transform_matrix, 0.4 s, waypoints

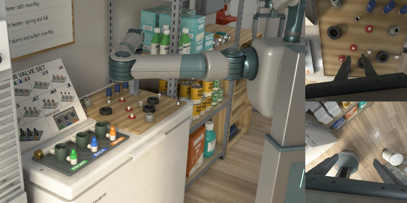R 504 -140 1162, 0 0 -100, 0 -100 0, 128. L 407 560 961, -1 0 -100, 82 -58 -1, 38. Base. Camera -1382 915 1691, 89 -22 -40, -23 -97 4
right matrix: 1.000 -0.001 -0.002 0.504 -0.001 -1.000 -0.002 -0.140 -0.002 0.002 -1.000 1.162; gripper: 0.128
left matrix: 0.575 0.818 -0.006 0.407 0.818 -0.575 0.002 0.560 -0.002 -0.006 -1.000 0.961; gripper: 0.038
base: 0.000 0.000 0.000

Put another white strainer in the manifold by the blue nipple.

right matrix: 1.000 -0.001 -0.001 0.504 -0.001 -1.000 0.000 -0.139 -0.001 0.000 -1.000 1.162
left matrix: 0.575 0.818 0.010 0.455 0.818 -0.575 0.007 0.517 0.012 0.004 -1.000 0.944
